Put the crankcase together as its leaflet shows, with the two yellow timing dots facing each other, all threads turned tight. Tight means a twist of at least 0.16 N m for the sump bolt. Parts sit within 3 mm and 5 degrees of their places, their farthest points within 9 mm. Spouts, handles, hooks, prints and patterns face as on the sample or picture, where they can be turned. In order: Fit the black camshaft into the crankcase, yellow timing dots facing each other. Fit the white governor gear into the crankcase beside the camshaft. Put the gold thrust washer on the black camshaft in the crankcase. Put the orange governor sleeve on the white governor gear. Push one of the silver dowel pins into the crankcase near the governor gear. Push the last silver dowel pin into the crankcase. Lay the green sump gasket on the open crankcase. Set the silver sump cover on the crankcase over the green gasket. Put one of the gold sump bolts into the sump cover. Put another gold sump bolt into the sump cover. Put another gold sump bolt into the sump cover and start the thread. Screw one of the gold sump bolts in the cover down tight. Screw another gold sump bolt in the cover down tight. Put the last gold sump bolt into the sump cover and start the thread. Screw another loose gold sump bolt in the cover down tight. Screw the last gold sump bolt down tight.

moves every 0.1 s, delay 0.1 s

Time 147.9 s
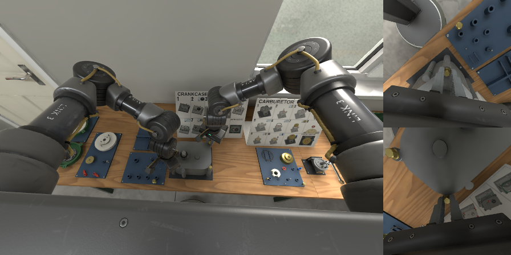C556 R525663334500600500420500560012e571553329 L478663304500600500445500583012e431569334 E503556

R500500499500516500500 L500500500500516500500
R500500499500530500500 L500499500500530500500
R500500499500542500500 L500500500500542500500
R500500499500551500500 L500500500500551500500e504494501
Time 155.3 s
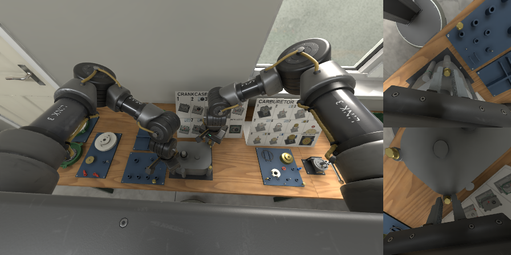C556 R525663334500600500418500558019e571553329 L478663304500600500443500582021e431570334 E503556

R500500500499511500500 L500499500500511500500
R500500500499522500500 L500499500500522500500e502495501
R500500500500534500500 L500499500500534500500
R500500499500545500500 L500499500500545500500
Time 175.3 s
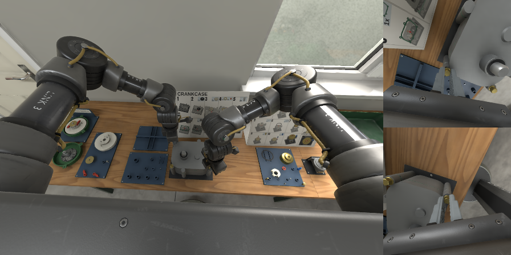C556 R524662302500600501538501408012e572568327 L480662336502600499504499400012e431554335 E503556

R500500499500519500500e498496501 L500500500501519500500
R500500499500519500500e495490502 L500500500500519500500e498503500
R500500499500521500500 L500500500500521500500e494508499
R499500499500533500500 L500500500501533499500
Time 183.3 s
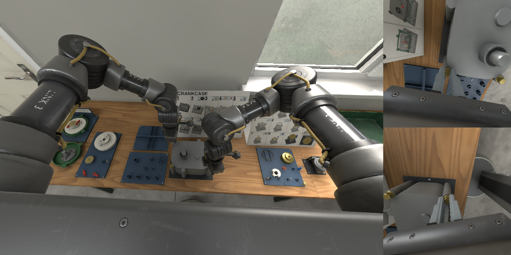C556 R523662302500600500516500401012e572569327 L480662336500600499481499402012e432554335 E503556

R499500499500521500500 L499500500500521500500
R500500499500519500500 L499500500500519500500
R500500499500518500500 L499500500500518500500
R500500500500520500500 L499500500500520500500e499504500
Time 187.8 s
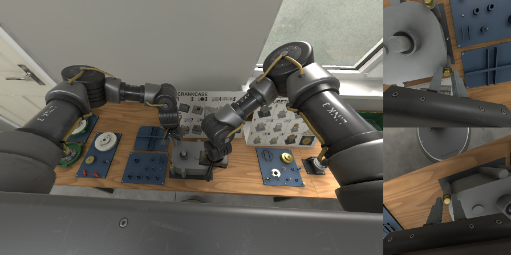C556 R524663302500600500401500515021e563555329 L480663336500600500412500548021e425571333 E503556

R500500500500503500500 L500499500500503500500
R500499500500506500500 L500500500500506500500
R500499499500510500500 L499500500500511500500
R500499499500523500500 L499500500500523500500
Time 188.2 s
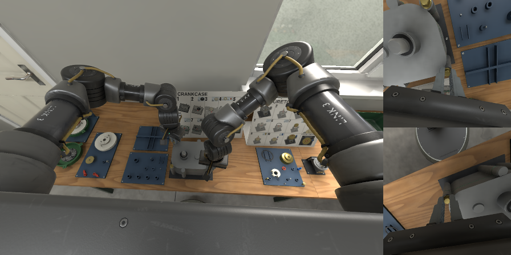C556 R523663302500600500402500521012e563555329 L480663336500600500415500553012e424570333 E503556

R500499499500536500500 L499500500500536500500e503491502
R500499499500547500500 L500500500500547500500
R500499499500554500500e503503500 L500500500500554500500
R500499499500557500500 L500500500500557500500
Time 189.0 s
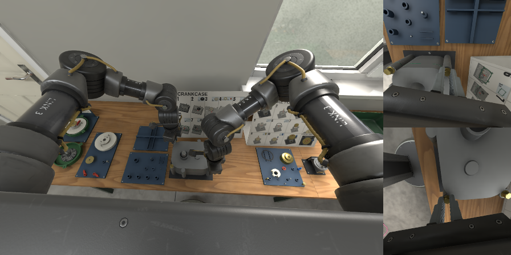C556 R523663302500600500501500600012e566559328 L480663336500600499536501593012e428562334 E503556

R500499499500554500500e504505500 L499500500501554500500e506487501
R500499499500542500500 L499500500501541500500
R500499499500528500500 L499500500500528500500
R500499499500521500500 L499500500500521500500
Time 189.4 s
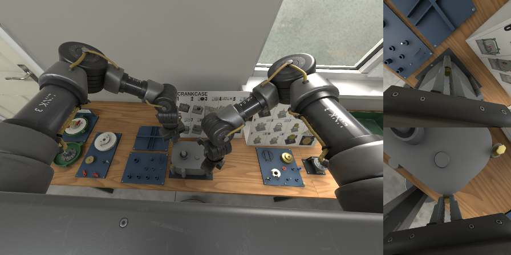C556 R523663302500600500564500577012e568561328 L480663336500600500586500550012e430557335 E503556

R500499499500519500500 L500500500500519500500
R500499499500518500500 L500500500500518500500
R500499499500521500500 L500500500500521500500
R500499499500534500500 L500500500500534500500
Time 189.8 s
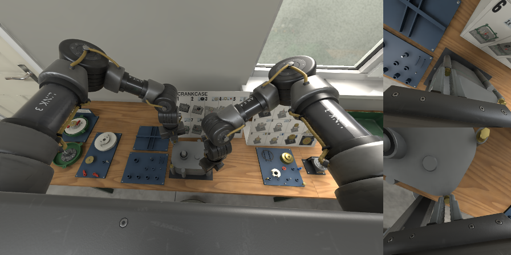C556 R523663302500600500583500556012e569562328 L480663336500600500597500524012e431556335 E503556

R500499499500546500500e502502500 L499500500500545500500e502497499
R500499499500540500500 L499500500500540500500
R500499499500527500500 L499499500500528500500
R500499499500520500500 L499499500500520500500
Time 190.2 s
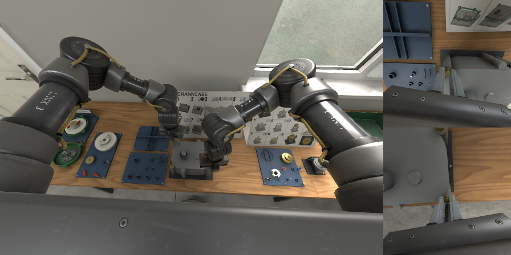C556 R523663302500600500600500502012e570564328 L480663336500600500594500467012e432554335 E503556

R500499499500519500500 L499499500500519500500e499503500
R500499499500519500500 L499499500500519500500e496507500
R500499499500522500500 L499499500500521500500
R500499499500534500500 L499499500500533500500
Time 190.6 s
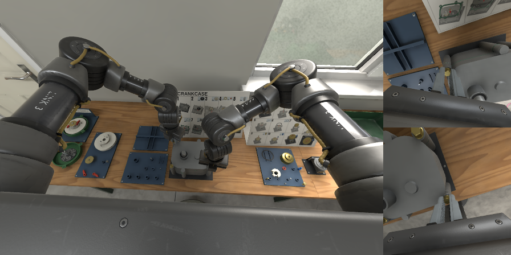C556 R523662302500600500597500478012e570564327 L480662336500600500584500445012e432554335 E503556

R500499499500547499500 L499499500500548500500e501499500
R500499499500555499500 L499499500500556500500
R500499499500555500500 L499499500500554500500e499501500
R500499499500543500500 L499499500500542500500
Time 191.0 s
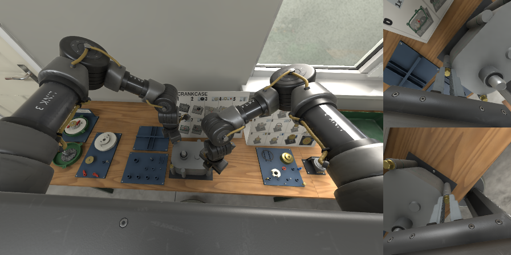C556 R523663302500600500554500416012e572568327 L480663336500600500522500402012e432554335 E503556

R500499499500528500500 L499499500500528500500
R500499499500520500500e499499499 L499499500500521500500
R500499499500519500500 L499499500500519500500e500499500
R500499499500519500500 L499499500500519500500
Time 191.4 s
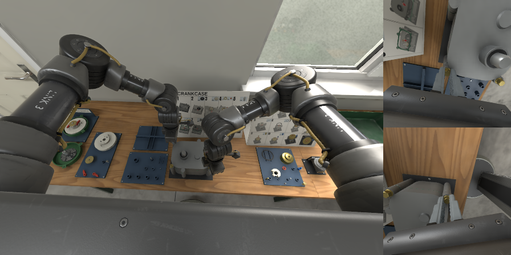C556 R523663302500600500522500402012e572569327 L480663336500600500486500401012e433554335 E503556

R500499499500521500500 L499499500500521500500e498504500
R500499499500534500500e497494501 L499499500500534500500
R500499499500545500500e495490502 L499499500500545500500e499501499
R500499499500538500500 L499499500500538500500e497505500
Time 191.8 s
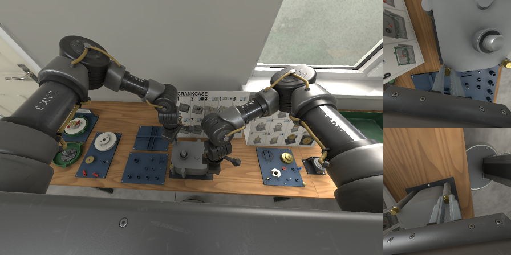C556 R523663302500600500484500401012e572569327 L480663336500600499451499413012e432555335 E503556

R500499499500524500500 L499499500500524500500
R500498499500516500500 L499499500500516500500
R500498499500514500500 L499499500500515500500
R500498499500514500500 L499499500500514500500
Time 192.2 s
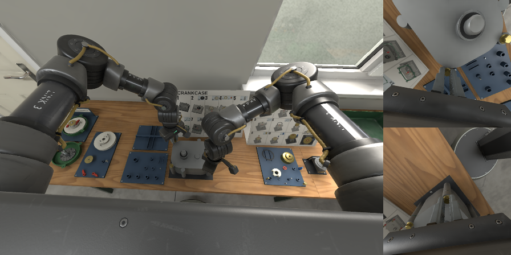C556 R523661302500600500450500413012e572566327 L480661336500600499424500436012e432554335 E503556

R500498499500513500500 L499499500501513500500
R500498499500509500500 L499499500501508500500
L499499500500503500500
hold
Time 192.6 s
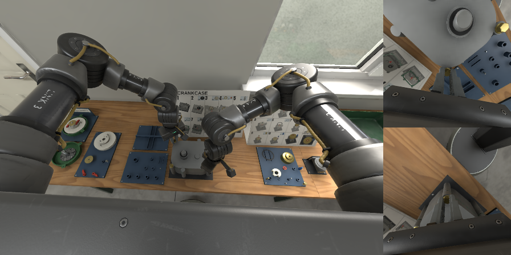C556 R523661302500600500437500422012e572567327 L480661336500600500414500448012e432553335 E503556

hold
R500498499500499500510 L499499500500499500510
R500498499500496500509 L499499500500497500509
R500498500500482500500 L499499500500482500500
R500500500500466500500 L500499500500465500500
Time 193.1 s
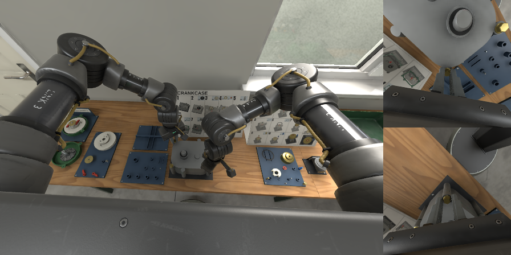C556 R523661302500600500441500419021e572566327 L480661337500600500416500445021e432553335 E503556

R500501500500452500500 L500500500500452500500
R500500500500445500500e495493501 L500500500500445500500
R500500500500442500500 L501500500500442500500
R500500500500442500500 L500500500500442500500
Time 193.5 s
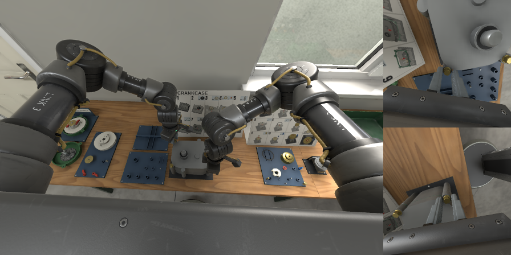C556 R524661302500600500507500400021e571564328 L480661337500600500472500404021e429558335 E503556

R500499500500442500500 L500500499500442500500
R500499500500442500500e494492501 L500500499500442501500e497510498
R500500500500442500500 L500500500500442501500
R500500500500441500500 L500500500500442500500
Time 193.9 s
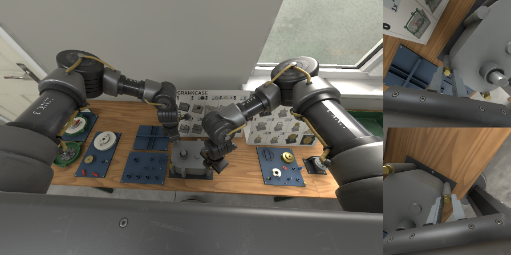C556 R524661302500600500578500438021e569562328 L480661337500600500552500415021e427563334 E503556

R500500500500442500500 L500500500500442500500
R500500500500441500500e495492501 L500500500500441500500
R500500500500442500500 L500500500500441500500e501501500
R500499499500442500500 L500500499500442500500e503496501
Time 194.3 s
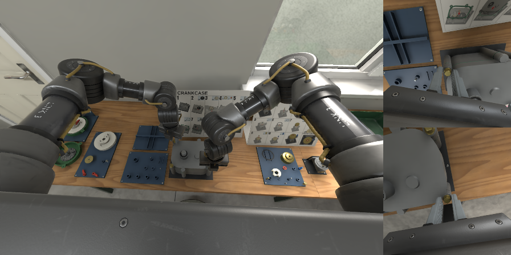C556 R524661302500600500599500517021e567559328 L480661337500600499598500482021e425567333 E503556

R500499499500442500500 L501499499500443501500
R500500500500441500500 L501500499500442500500e501500500
R500500500499442500500 L500500500500442500500
R500500500499442500500 L499500500500442500500e500499500
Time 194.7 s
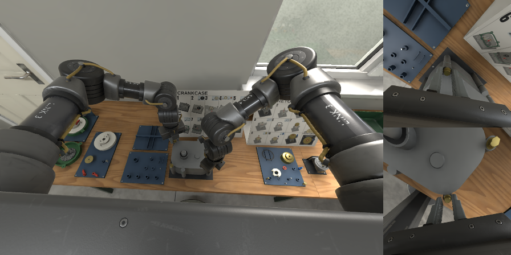C556 R524661302501600500553500585021e566557329 L480661336500600500579500561021e425567334 E503556

R500500500500443500500 L500500500500442500500e503497501
R500500500500442500500 L500499500500441500500
R500500500500441500500e495492500 L501499500500441500500e501498501
R500499500500442501500 L500500500500442500500
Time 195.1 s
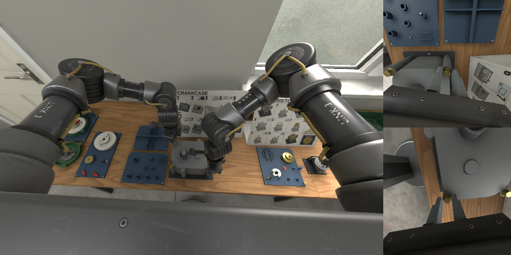C556 R523661302501600500473500596021e563554329 L480661336500600500507500600021e425567334 E503556

R500499500500442500500e503502500 L500500500500442500500e501501500
R500500500499443500500 L500500499500443500500e500499500
R500501500499448500500 L500500500500448500500
R501500500500456500500 L500500500500456500500e499505499
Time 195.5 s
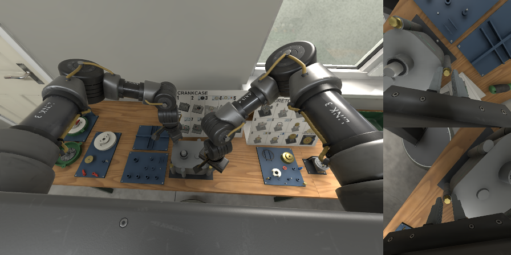C556 R523661302500600500411500546021e564554329 L480661336500600500432500573021e425567333 E503556

R500499500500473500500 L499500500500473500500
hold
R500500500500498500500
hold
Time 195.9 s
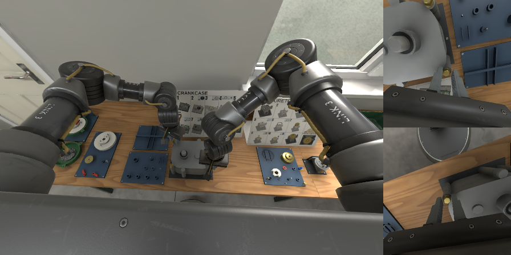C556 R524661302500600500401500515021e564553329 L480661337500600500412500548021e425568333 E503556

hold
R500500499500502500479 L501500500500501500479
R500500499500504500500 L500500500500503500500
R500500500500506500500 L500500500500506500500
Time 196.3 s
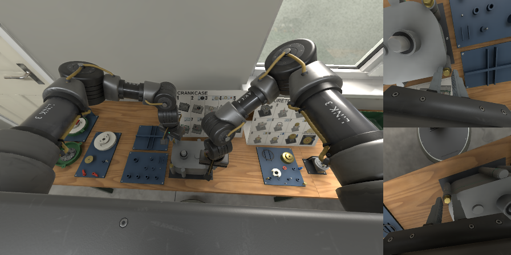C556 R524661302500600500401500515020e563553329 L480661337500600500412500548021e425568333 E503556

R500500500500510500500 L500499500500511500500
R500500500500522500500 L499499500500522500500
R500500500500535500500 L499499500500535500500e503491502
R500500500500546500500 L499499500500546500500
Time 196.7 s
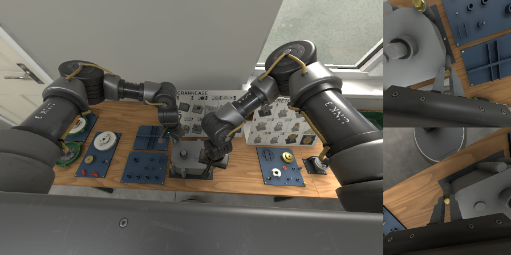C556 R523661302500600500408500539012e564555329 L480661336500600500427500568012e425566334 E503556

R501500500500552500500 L499499500500552500500
R501500500500555500500 L499499500500555501500e505488502
R501500500500556499500 L499499500500556501500
R501500500500555499500 L500499500500555500500e506487502
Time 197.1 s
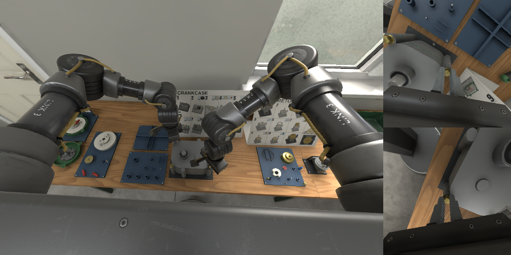C556 R523661302500600500459500591012e567558328 L480662336500600500492500600012e427562334 E503556

R501500500500553500500 L500499500500553500500
R501500499500540500500e502502500 L499499500500541500500
R501500499500528499500 L499499500501528500500
R501500499500520499500 L499499500501520500500
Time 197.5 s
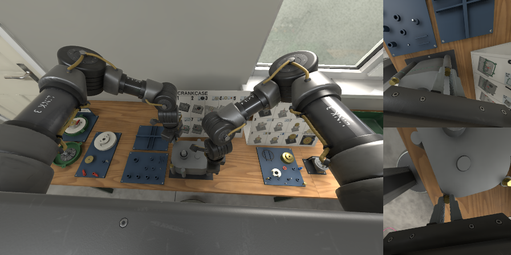C556 R523661302500600500523500597012e568559328 L480661336500600499555500583012e429559335 E503556

R501500499500518499500 L499499500500519500500e505492501
R501500499500518500500 L500499500500518501500
R501500499500521500500 L500499500500520501500
R501500499500533500500 L500499500500533500500
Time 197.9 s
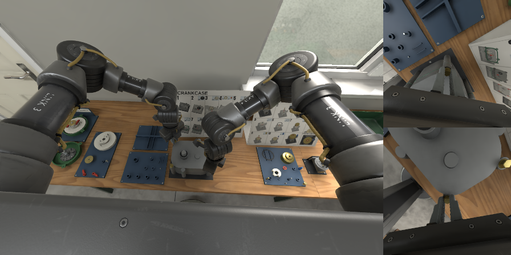C556 R523661302500600500549500587012e569560328 L480661336500600500576500565012e431556335 E503556

R501500499500546499500 L500500500500547500500
R501500499500553499500 L500500500500554500500
R501500499500553500500e501504499 L500500500500553500500e501498499
R501500499500541500500 L500500500500541500500
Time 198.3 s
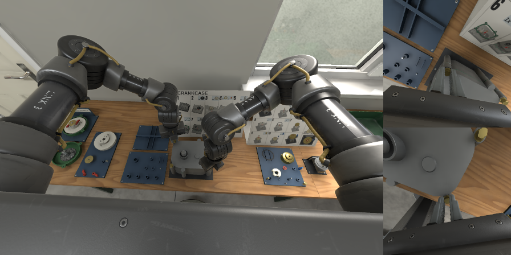C556 R523661302500600500587500548012e570562328 L480661336500600499599500515012e432554335 E503556

R500500499500527500500 L500499500500527500500
R500500498500520500500 L500499500500520500500
R500500498500518500500 L500499500500518500500
R500500498500518500500 L500499500500518500500e499501500
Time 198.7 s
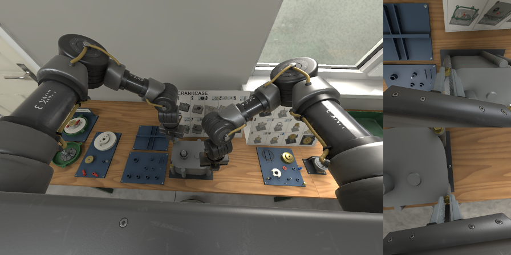C556 R523662302500600500600500503012e570563328 L480662336500600500595500468012e433553335 E503556

R500500498500521500500 L500499500500520500500e497506500
R500500498500533500500 L500500500500533500500
R500500498500546500500 L500500500500546500500e499502500
R500500498499554500500 L500500500500554500500
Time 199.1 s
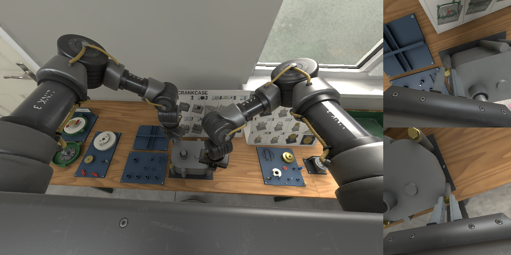C556 R524661302500600500592500460012e571565327 L480661336500600500573500431012e432553335 E503556

R500500499499555500500 L500500500500555499500e499500500
R500500499500555500500 L500500500500555499500e499499500
R499500499500555500500 L500500500500556500500e501498500
R499500499500555500500e498496501 L500500500500556500500e499501501
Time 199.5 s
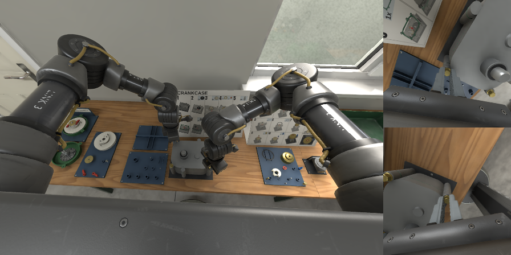C556 R524662302500600500537500407012e572568327 L480662336500600500503500400012e432553336 E503556

R500500500500485500500e500499500 L500500500500484500500e499501501
hold
hold
hold
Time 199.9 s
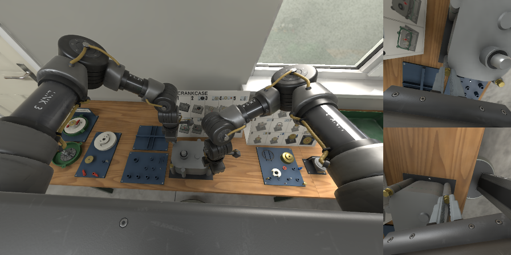C556 R524662302500600500539500408012e572568327 L480662336500600500506500400012e432554335 E503556

hold
R500500500500507500500 L500500500500508500500
R500500500500514500500 L500500500500514500500
R500500500500512500500 L500500500500512500500
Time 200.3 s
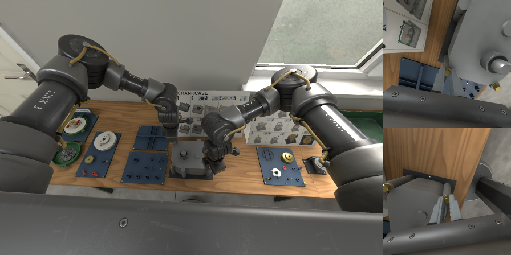C556 R524662302500600500537500407012e572568327 L480662336500600500503500400012e432554335 E503556

hold
hold
R500500500500509500500e497494501 L500500500500509500500e498503501
R500500500500515500500e494488502 L500500500500515500500e495506501
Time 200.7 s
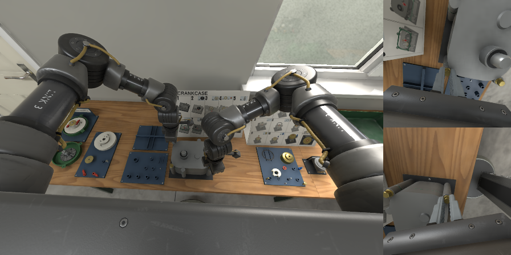C556 R524662302500600500527500404012e572567327 L480662336500600500493500400012e432554336 E503556

R500500500500512500500 L500500500500512500500
hold
hold
R500500500500502500538 L500500500500501500538
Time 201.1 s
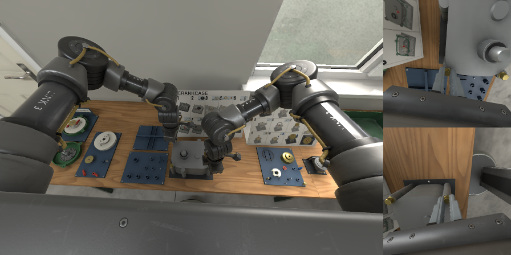C556 R524662302501600500515500401012e571565328 L480662336500600500480500402012e432555335 E503556

hold
hold
hold
L500500500500501500500
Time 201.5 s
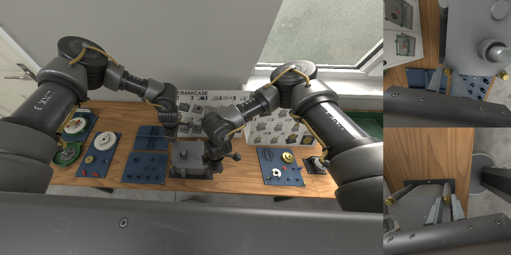C556 R524662302501600500514500401028e571565328 L480662337500600500480500402031e432555335 E503556

hold
R500498500 L500498500
R500492500 L500492499
R501484500 L499484499
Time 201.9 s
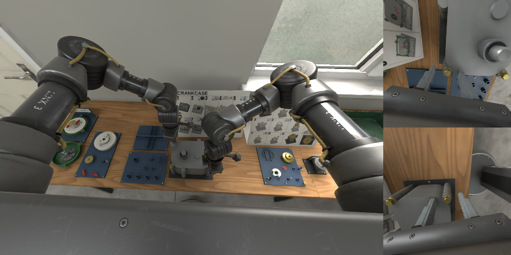C556 R524661302501600500513500401050e571565328 L480662337500600500479500402050e431554335 E503556

R506473499 L494473500
R513466499 L487466501
R525468499e525468500 L476467501
R534474498 L466474501
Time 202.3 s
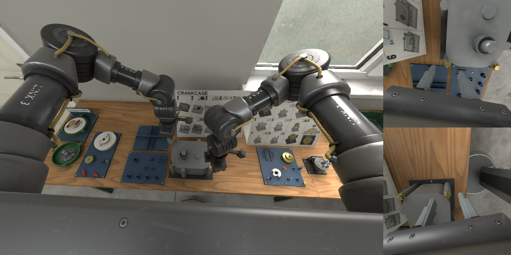C556 R526651302500600500513500401050e573557328 L477652337500600500479500402050e427547335 E503556

R533481498 L467481501
R526487499 L474487501
R516492499 L484492501
R509496499 L490496501
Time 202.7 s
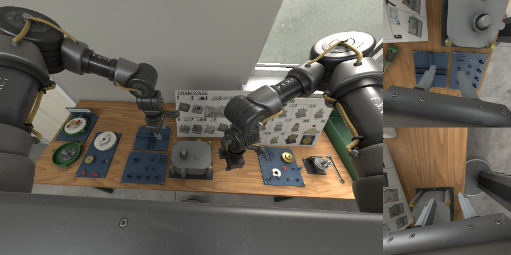C556 R539643301500600500513500401050e587548327 L465643337500600500479500402050e414539332 E503556

R504498500 L496498500
hold
hold
hold
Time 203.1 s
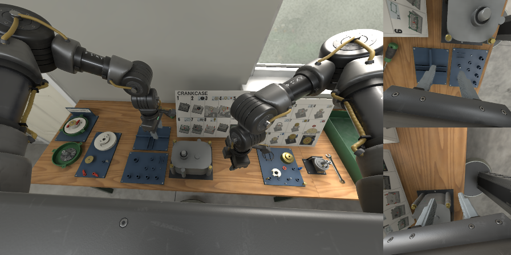C556 R541642301501600500513500401050e589547326 L462642337500600500479500402050e412538331 E503556

hold
hold
hold
hold
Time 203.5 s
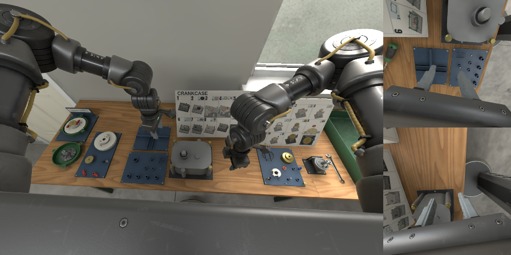C556 R541642301501600500513500401050e589547326 L462642337500600500479500402050e412538331 E503556

hold
hold
hold
hold
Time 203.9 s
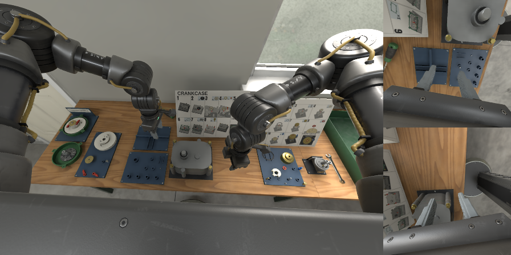C556 R541642301501600500513500401050e589547326 L462642337500600500479500402050e412538331 E503556

done
